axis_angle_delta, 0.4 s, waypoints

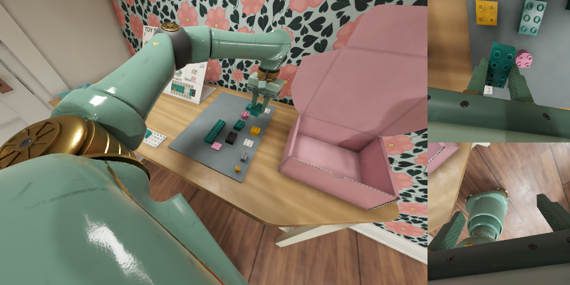R 457 -228 229, 0 0 -100, 0 -100 0, 110. L 612 304 84, 2 1 -100, -19 98 0, 31. Base. Head 49 49. Camera 160 59 423, 43 50 -75, 75 -66 0

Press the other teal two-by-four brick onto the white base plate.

right position: 0.0 0.0 0.0; rotation: -0.58 -0.81 -0.08 0.1
left position: -12.1 6.3 1.1; rotation: -0.01 0.04 -1.00 25.6; gripper: 2.0
base: 0.0 0.0 0.0
